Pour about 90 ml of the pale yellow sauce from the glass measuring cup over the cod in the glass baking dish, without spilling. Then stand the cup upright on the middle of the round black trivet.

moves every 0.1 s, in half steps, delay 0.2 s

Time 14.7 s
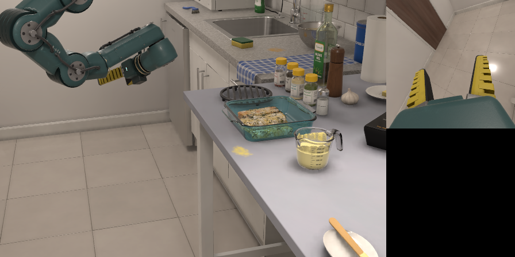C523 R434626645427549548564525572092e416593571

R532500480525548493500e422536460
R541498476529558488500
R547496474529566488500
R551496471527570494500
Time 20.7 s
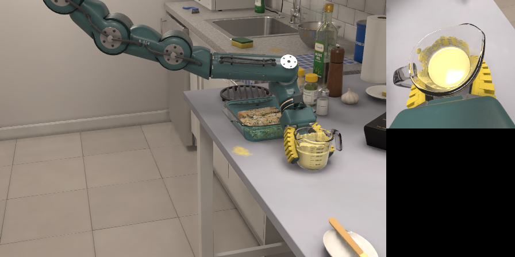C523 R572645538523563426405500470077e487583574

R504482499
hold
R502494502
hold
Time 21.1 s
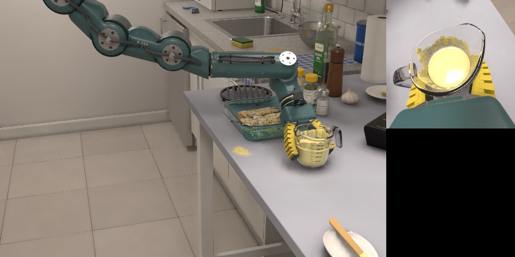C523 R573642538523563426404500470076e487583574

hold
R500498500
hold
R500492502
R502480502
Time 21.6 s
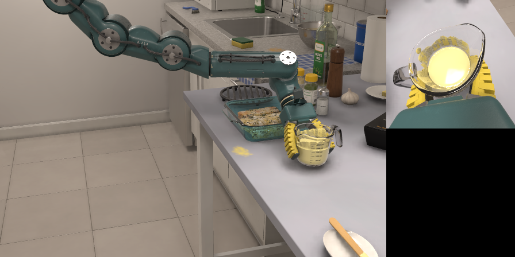C523 R572642538523563426405500470076e486584574

R500462514500498500500
R496444533
R494442557498496500500
R493450580498494500500
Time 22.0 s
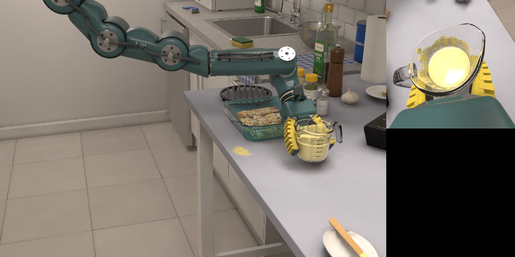C523 R572636540524563426405500469076e484584575

R488464594502492498500
R491474600505492493500
R493484600509492489500
R496488603512492486500
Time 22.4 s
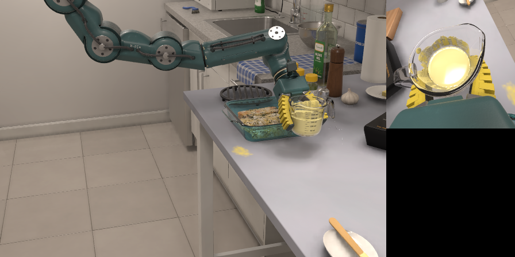C523 R570627558529563428407502464076e479586583

R496490603516492482500
R498492603519492479500
R497494597521492477500
R500492587523494475500
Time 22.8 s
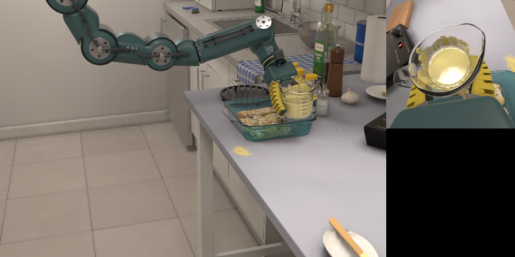C523 R569625580541566436410517460076e474589590

R500494575525494474500
R502494560525494476500
R500492544525496476500
R502490530525498474500
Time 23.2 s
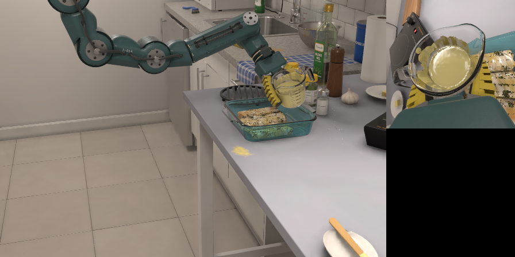C523 R569624597554567448416537460076e470591592

R502492518525498474500
R503490508525498474500
R502490502525500476500
R500490500525500476500
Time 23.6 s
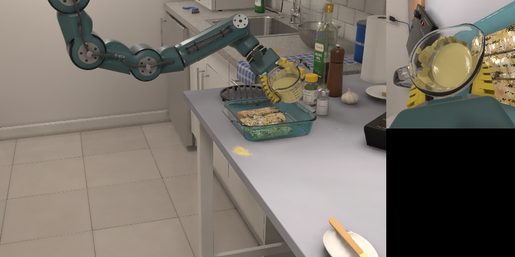C523 R569622604569563464427561469076e462598589

R502488500521500477500
R500492498517500479500
R498492498518500481500
R496494497516500484500
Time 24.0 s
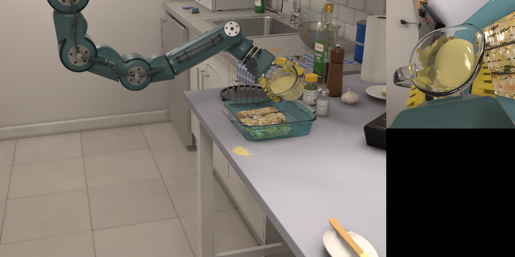C523 R569620604578557473438576480076e458601587

R497494496514500486500
R500494498511500488500
R500496500507500491500
R499496504505500495500
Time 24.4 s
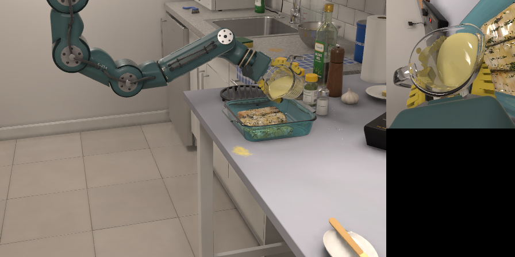C523 R569619604584550480448585490076e452605584

R497498508
R497496510502500498500
R498498512502500498500
R496498513502500498500
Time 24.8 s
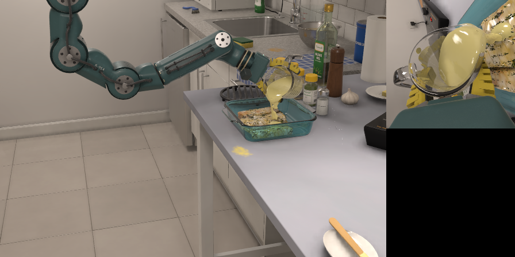C523 R568619605587547482452587494076e451606584

R496496513502500498500
R496496513502500498500
R498498512504500497500
R498498512504500497500
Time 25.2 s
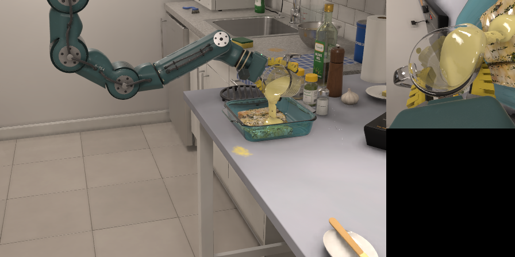C523 R567619607587546483453588495076e450606584

R496498513501500496500
R496498513501500496500
R495498511502500498500
R495498511504500497500
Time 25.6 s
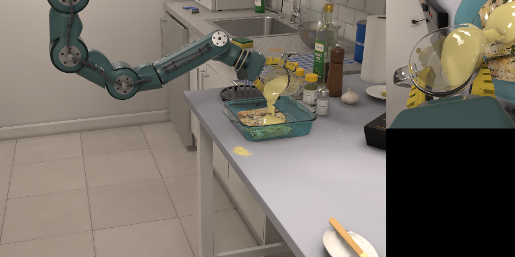C523 R567619610588544484455589497076e449606585

R496498513
R496500513502500498500
R497498508502500498500
R499498504
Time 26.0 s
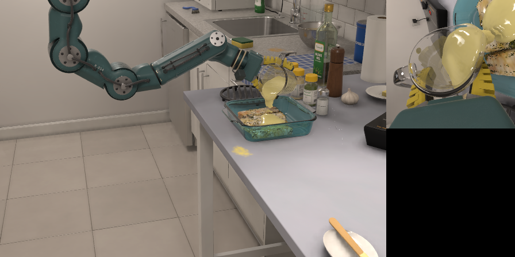C523 R565619613589542485457590499076e448607585

hold
hold
hold
hold
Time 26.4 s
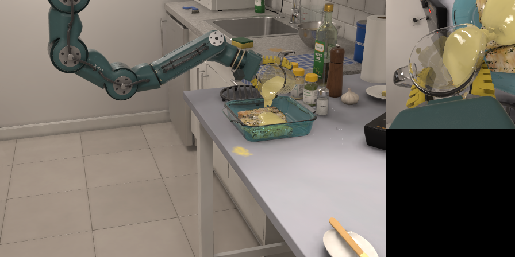C523 R565618614590542485458591500076e448607585

hold
hold
R495498509505500495500
R492498517509500491500
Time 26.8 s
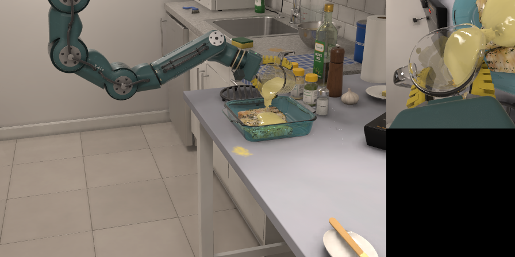C523 R565619614590542485458591500076e448607585

R490498517509500491500
R494494513509500493500
R495496511505500495500
R498498512
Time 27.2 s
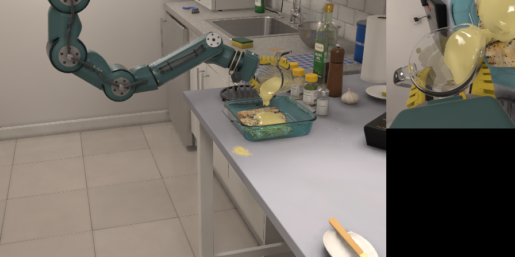C523 R564618617592538487463593506076e446608585

R498498512502500498500
R496498513
R495498511
R497498510500500498500
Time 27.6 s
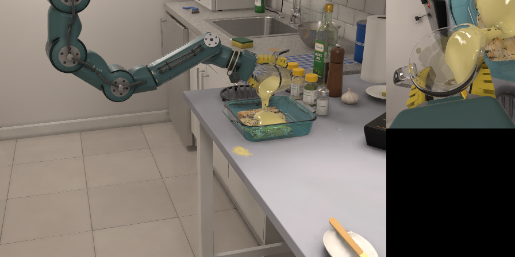C523 R563618619593536488465593508076e446608586

R498498512502500498500
R496498513
hold
hold
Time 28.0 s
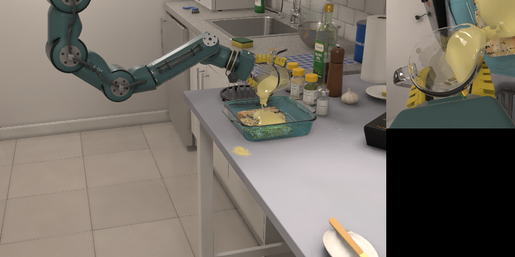C523 R562618621593535488466594509076e445609587

hold
hold
hold
hold
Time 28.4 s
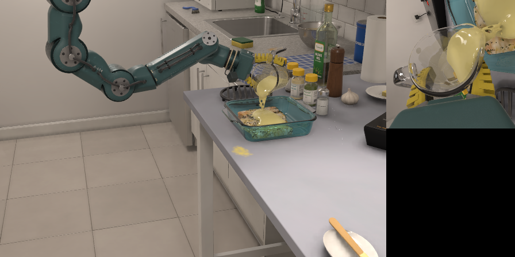C523 R562618622593535489466594509076e446609587

hold
R498498512500498498500
R495498525
R496500529495500505500
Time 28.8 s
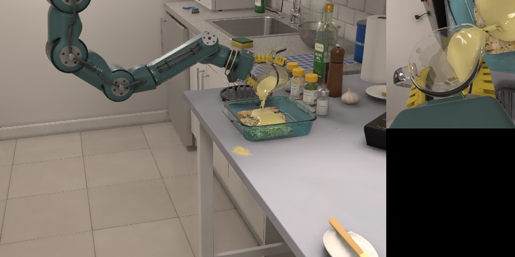C523 R562618622593535489466594509076e446609587

R500500526488500514500
R504500518482500519500
R506500511480500519500
R505502505480500519500
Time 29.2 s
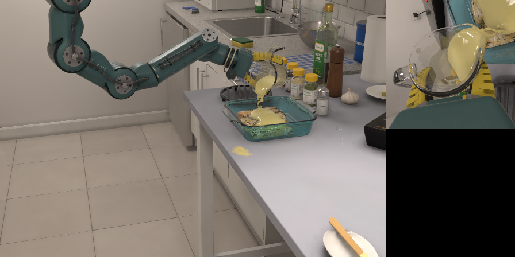C523 R561618627592538488462593505076e448607590

R505502505480500519500
R505504505480500519500
R503504504482500519500
R500502502489500512500
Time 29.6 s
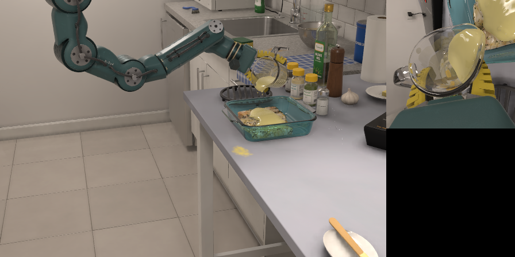C523 R562619629585549480449585490076e455602595

hold
hold
hold
hold
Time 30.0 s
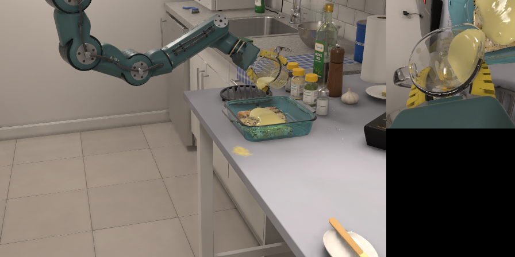C523 R563620630581553477443580484076e457600596

hold
hold
hold
hold
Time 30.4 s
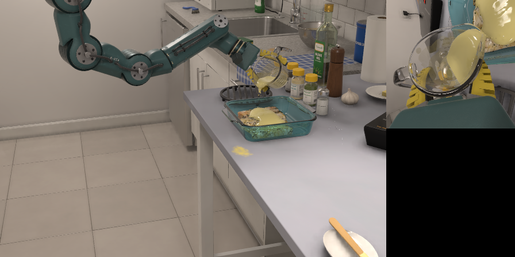C523 R563620630581553477443581484076e457600596

hold
hold
hold
hold
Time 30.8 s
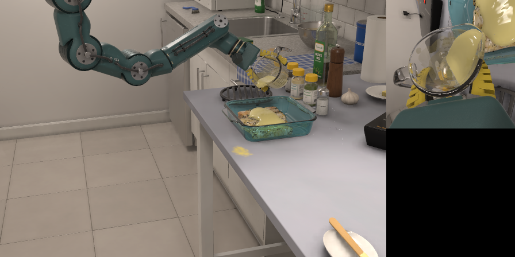C523 R563620629581553477443581484076e457600596

hold
hold
hold
hold
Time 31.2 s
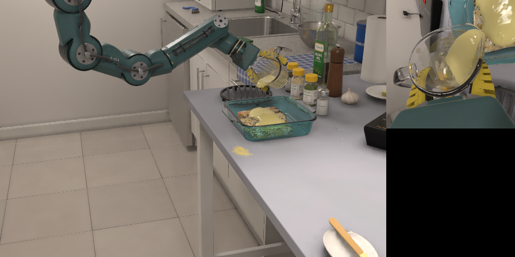C523 R563620629581553477443581484076e457600596

hold
hold
hold
hold
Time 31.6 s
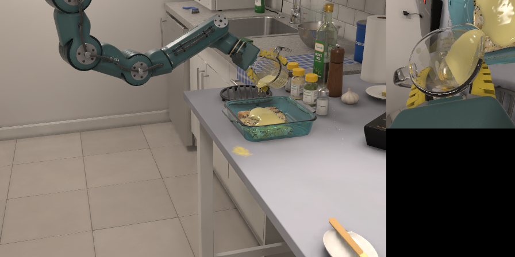C523 R563620629581553477443581484076e457600596

hold
hold
hold
hold
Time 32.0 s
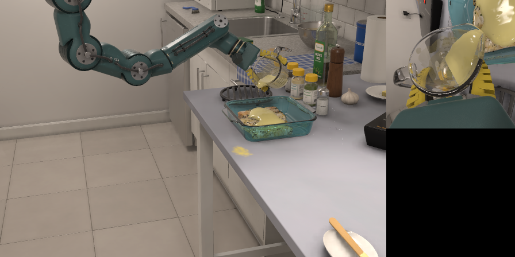C523 R563620630581553477443581484076e457600596

hold
hold
hold
hold
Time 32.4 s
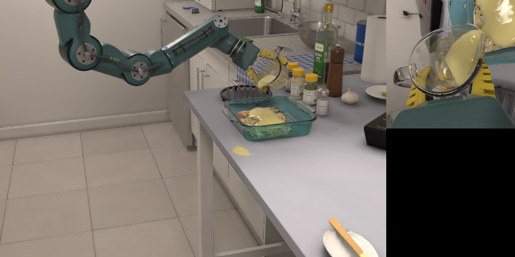C523 R563620629581553477443581484076e457600596

hold
hold
hold
hold
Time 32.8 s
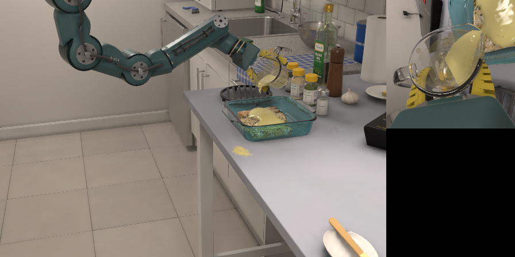C523 R563620629581553477443581484076e457600596

hold
hold
hold
hold
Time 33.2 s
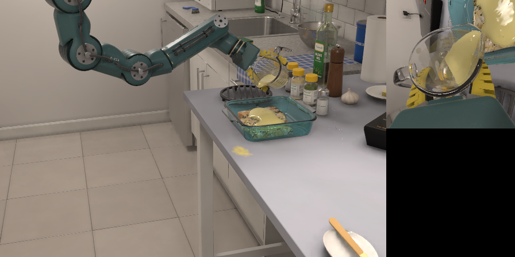C523 R563620630581553477443581484076e457600596

hold
hold
hold
hold
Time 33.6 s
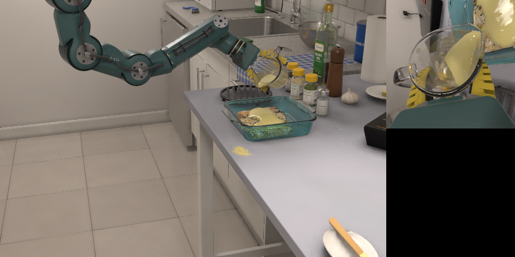C523 R563620629581553477443581484076e457600596

hold
hold
hold
hold
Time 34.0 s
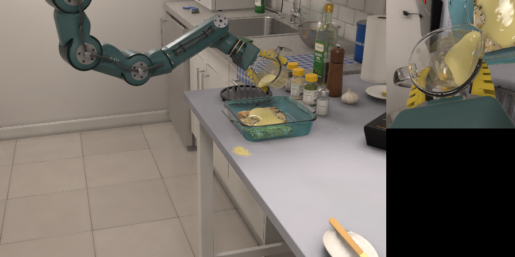C523 R563620629581553477443581484076e457600596

hold
hold
hold
hold
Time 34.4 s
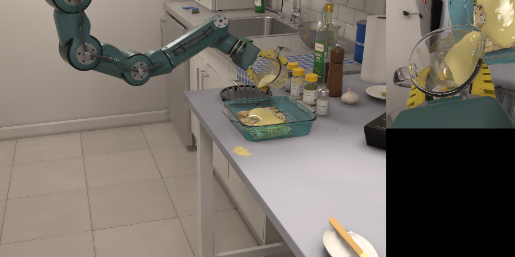C523 R563620630581553477443581484076e457600596

hold
hold
hold
hold
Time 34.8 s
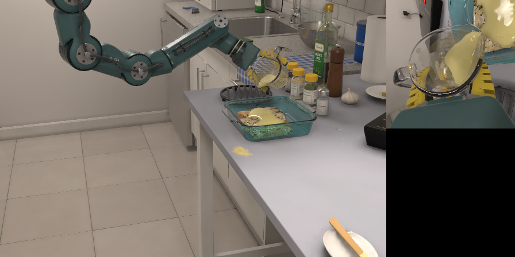C523 R563620630581553477443581484076e457600596

hold
hold
hold
hold
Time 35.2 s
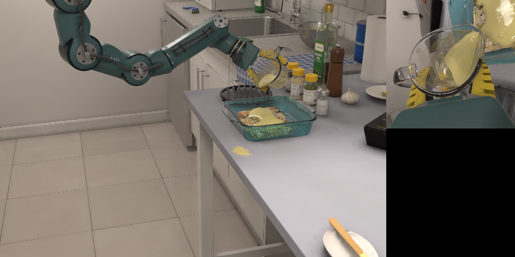C523 R563620629581553477443581484076e457600596

R500498500496500503500
R500500502491500507500
R501502504486500514500
R501506506480498519500
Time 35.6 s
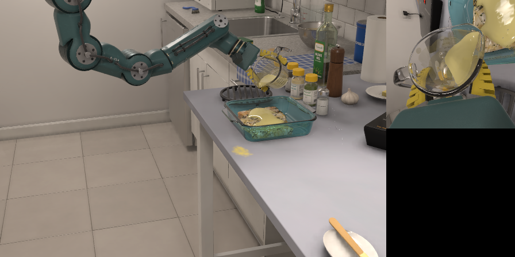C523 R563620629581554476442580484076e457600596

R499506508477496523500
R495506511475494526500
R492506513473492524500
R488508516473492524500
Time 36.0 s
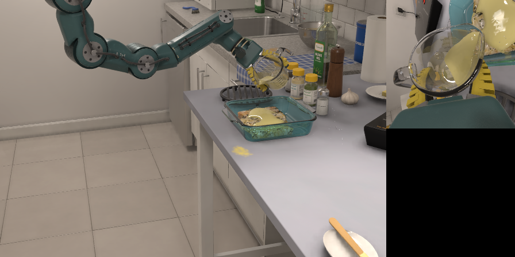C523 R563621630574560470433569472076e462596600

R486506518473490524500
R487502520475486522500
R481504521474484520500
R479504523474484518500
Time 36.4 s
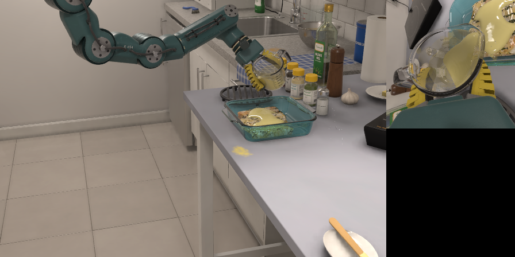C523 R560623634564566461424546453076e467589607

R480502529474482518500
R478502529476478515500
R474502530476476513500
R474504532475476511500
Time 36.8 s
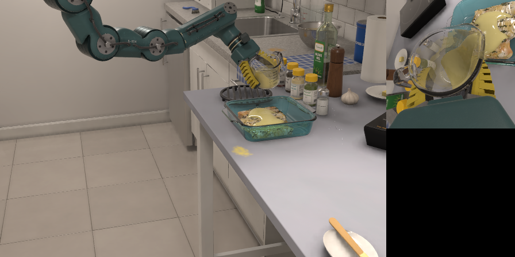C523 R556624640561566456427524436076e467586611

R475504536479474509500
R473502540481472507500
R474504548485474506500e482496517
R478504560490478503500
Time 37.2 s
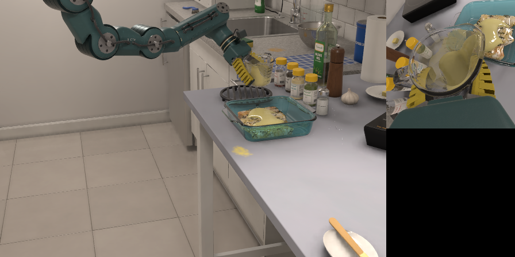C523 R551625646563564456438508422076e464587614

R481510567496488501500
R483522567
R491528556
R495536537
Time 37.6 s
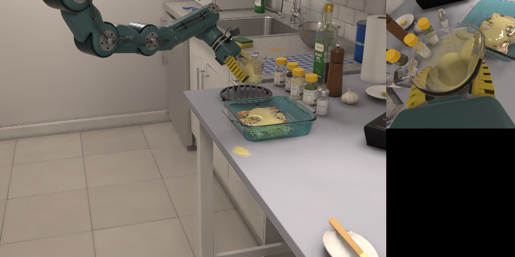C523 R545628660568562461450499413076e463583622

R494540519
R497534510
R501528504
R500522500
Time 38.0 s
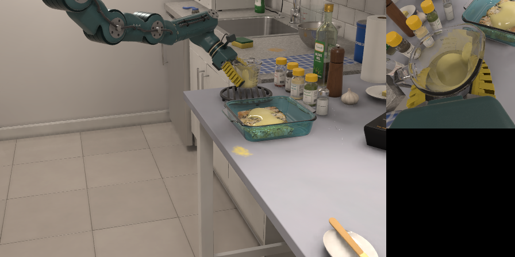C523 R544636667568562461450500413076e465579628

R500514500
R500508500
R502502502
hold
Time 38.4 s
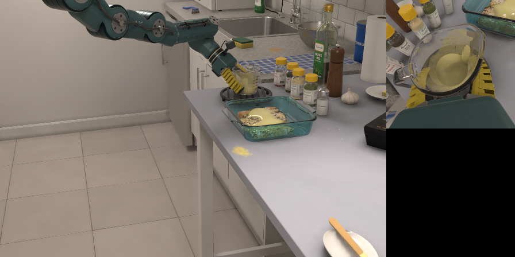C523 R543640667568562461450500413076e466579629

hold
hold
hold
hold
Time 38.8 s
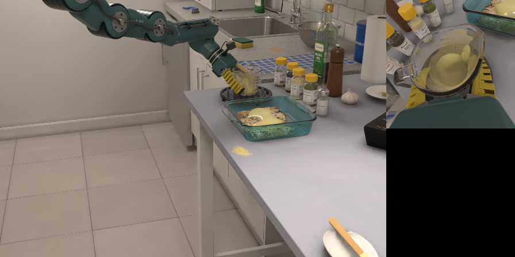C523 R544640667568562461450500413076e466578629

R500502500498498500510
hold
hold
hold
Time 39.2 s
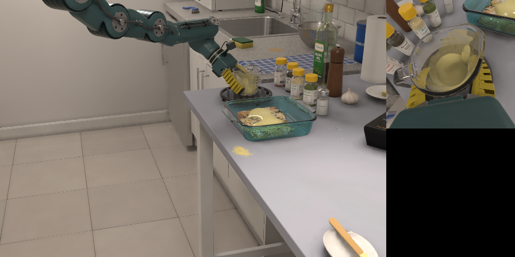C523 R544640667568562461451500413077e466578629

R496496501
R490492501
R478484505
R465474509
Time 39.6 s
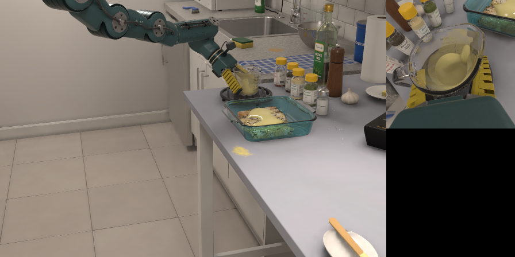C523 R543640667568562461451499413092e465579628

R449462511
R439452514
R433448515500502500500
R435448515
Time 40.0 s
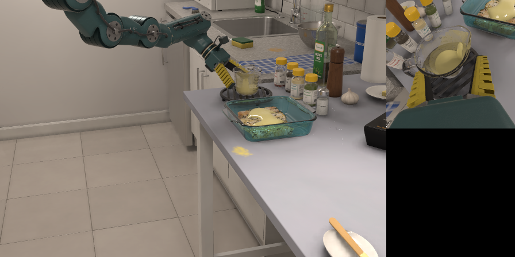C523 R536634669568562462451500413092e460583626

R443456512
R457466510
R473478508
R488490504
